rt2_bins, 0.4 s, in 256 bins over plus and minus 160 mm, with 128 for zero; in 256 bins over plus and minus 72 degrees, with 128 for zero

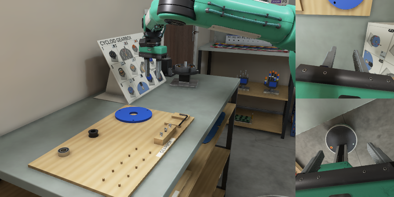R 347 -138 377, 0 1 -100, 0 -100 -1, 110. L 627 277 132, 0 0 -100, 100 5 0, 43. Base. Camera -23 1126 403, 59 -74 -33, -78 -62 0

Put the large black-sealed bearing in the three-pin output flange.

0 128 128 128 128 128 128 0 118 204 120 128 128 132 156 128 128 128
